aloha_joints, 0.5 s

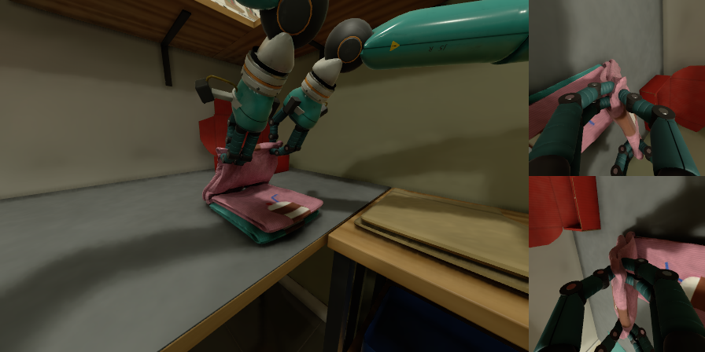R joints 88 77 -59 113 -115 54 40, 613 -186 155, 63 30 -72, -65 -32 -69, 2, tips 0 -7 144, 12 12 145, -12 12 146. L joints 145 17 -112 90 -97 74 109, 550 -67 149, 65 24 -72, 74 0 67, 4, tips 0 10 144, 12 -10 146, -12 -12 145. Torso joints 411. Base. Head -17 14. Camera 189 -27 190, 93 -29 -25, -30 -96 0
[2.535, 0.291, -1.959, 1.569, -1.697, 1.299, 1.900, 0.03, 0.000, 0.010, 0.144, 0.012, -0.010, 0.146, -0.012, -0.012, 0.145, 1.541, 1.349, -1.026, 1.978, -1.999, 0.947, 0.692, 0.02, 0.000, -0.007, 0.144, 0.012, 0.012, 0.145, -0.012, 0.012, 0.146, 0.411, 0.000, 0.000, 0.000, -0.300, 0.250]

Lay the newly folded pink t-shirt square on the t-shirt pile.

[2.513, 0.191, -1.952, 1.610, -1.716, 1.330, 2.043, 0.00, 0.000, -0.014, 0.131, 0.012, 0.008, 0.137, -0.012, 0.006, 0.137, 1.395, 1.457, -1.018, 2.131, -2.126, 0.854, 0.795, 0.00, 0.000, 0.015, 0.130, 0.012, -0.004, 0.137, -0.012, -0.007, 0.137, 0.411, 0.000, 0.000, 0.000, -0.300, 0.250]
